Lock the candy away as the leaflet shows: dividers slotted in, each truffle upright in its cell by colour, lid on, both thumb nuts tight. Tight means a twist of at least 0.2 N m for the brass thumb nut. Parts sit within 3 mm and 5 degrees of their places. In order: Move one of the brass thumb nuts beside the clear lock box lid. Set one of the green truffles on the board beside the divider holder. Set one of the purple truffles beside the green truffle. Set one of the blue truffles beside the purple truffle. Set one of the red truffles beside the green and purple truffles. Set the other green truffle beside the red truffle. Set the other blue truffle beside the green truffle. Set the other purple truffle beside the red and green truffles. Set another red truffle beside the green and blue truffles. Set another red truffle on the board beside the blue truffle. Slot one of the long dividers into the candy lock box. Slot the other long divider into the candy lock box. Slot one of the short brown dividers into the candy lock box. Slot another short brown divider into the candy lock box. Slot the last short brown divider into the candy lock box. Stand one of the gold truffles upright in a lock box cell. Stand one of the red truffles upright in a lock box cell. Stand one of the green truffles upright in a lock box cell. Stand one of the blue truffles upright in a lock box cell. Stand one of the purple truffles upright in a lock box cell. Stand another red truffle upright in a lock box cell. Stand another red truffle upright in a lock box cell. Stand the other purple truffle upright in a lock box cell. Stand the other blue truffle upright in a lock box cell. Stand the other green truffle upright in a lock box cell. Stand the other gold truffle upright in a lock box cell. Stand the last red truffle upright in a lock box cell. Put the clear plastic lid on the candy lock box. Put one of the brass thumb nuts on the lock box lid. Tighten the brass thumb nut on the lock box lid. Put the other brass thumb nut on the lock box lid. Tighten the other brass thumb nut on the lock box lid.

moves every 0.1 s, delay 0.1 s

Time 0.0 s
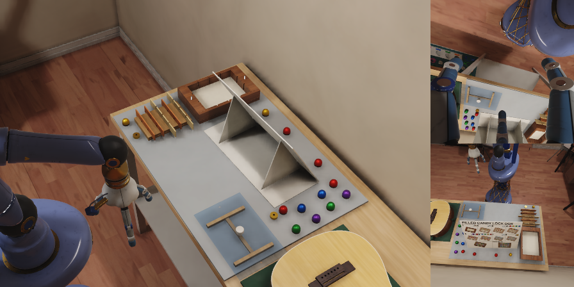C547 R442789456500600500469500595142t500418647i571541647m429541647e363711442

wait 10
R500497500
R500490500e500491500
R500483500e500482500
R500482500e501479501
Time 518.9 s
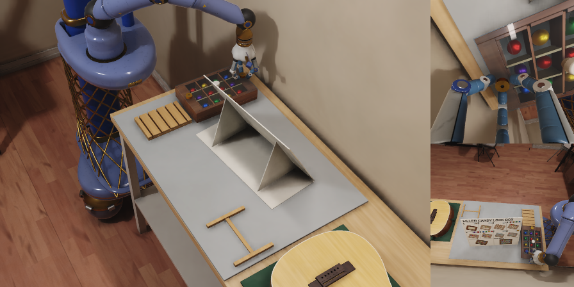C547 R528840658500600500406500534026t500480647i518511646m482510647e456740647

R500500500500504500500t500501500i496498500m505497500
R500500500500523500500t500502499i499500499m501499499
R500501500500542499500t500507497i493496496m507495496
R500501500500550499500t500512495i487493493m512491493
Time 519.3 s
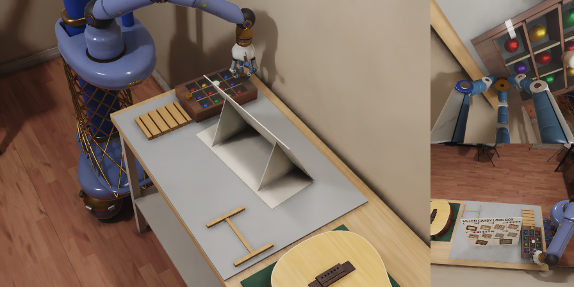C547 R528840658500600500417500555022t500480647i517509647m485510647e456738650

R499500500500553500500t500515493i483491491m515489491
R499500500500553500500
R499500501500553500500i485492492
R499499501500552500500t500513494
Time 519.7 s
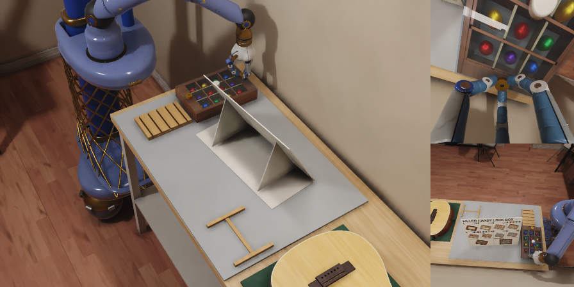C547 R528840658501600500482500598019t500482647i515509646m485508646e457736656

R499499501500552500500m516491491
R499499501501552500500
R499499502501552500500
R499499502500552500500
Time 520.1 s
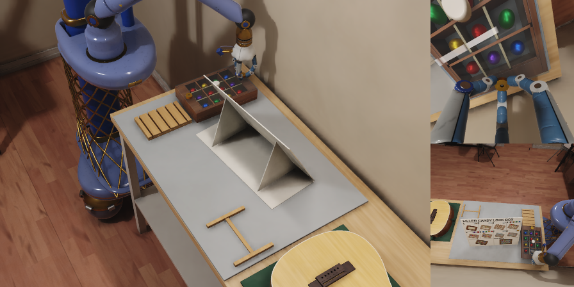C547 R528840658500600500559500581019t500482647i515509646m485508646e458735662

R499499502500553500500
R499499502501553500500
R499499502501548500500i486490492
R499499502500530500500
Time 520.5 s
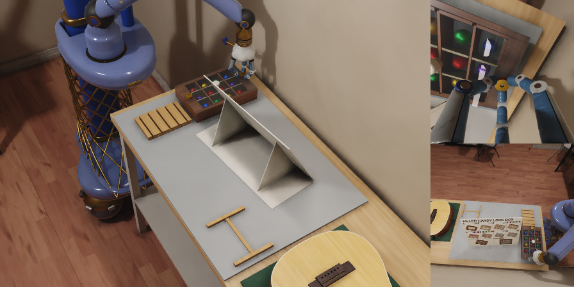C547 R528840658500600500597500523019t500482646i515509646m485508646e458734666

hold
hold
hold
R500500500500500500500
hold
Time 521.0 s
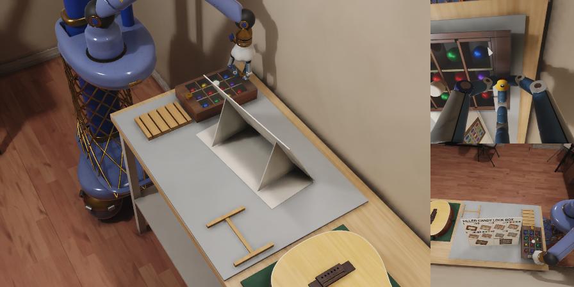C547 R528840658500600500600500496019t500482646i516509646m485509646e459734668

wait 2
Rt500508497i491494496m510494495
Rt500501499i498499499m502499499
Rt500499500i501500500m499500500
Rt500498500i501501500m499501500
Rt500498500i502501500m498501500
Rt500498500i502501500m498501500
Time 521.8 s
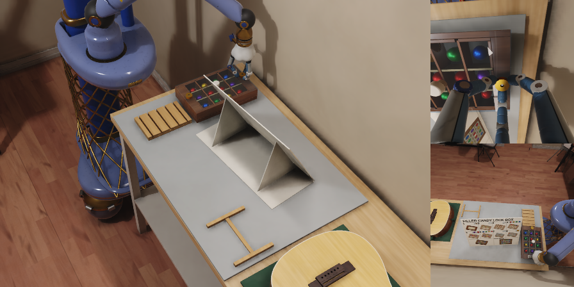C547 R528840658500600500600500497024t500480647i517510646m484510647e459734668

Rt500496500i504502500m496502500
Rt500496500i503502500
Rt500496500i502501500m496502500
hold
R500500500500492500500i499499500
